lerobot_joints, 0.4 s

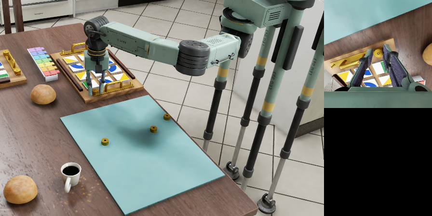R joints -29 103 93 101 78 85 -139, 701 -190 48, 0 0 -100, 93 -38 0, 27. Torso joints 572. Base. Camera 1369 1023 986, -51 -63 -59, -82 57 11
{"j1.pos": -28.7, "j2.pos": 102.6, "j3.pos": 92.8, "j4.pos": 100.6, "j5.pos": 78.2, "j6.pos": 85.1, "j7.pos": -138.9, "grip.pos": 23, "t1.pos": 572.4, "forward.pos": 0.0, "left.pos": 0.0, "turn_left.pos": 0.0}

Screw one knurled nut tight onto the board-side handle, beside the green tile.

{"j1.pos": -28.7, "j2.pos": 102.5, "j3.pos": 92.7, "j4.pos": 100.7, "j5.pos": 78.3, "j6.pos": 85.2, "j7.pos": -134.6, "grip.pos": 15, "t1.pos": 572.3, "forward.pos": -0.2, "left.pos": 0.1, "turn_left.pos": 0.0}
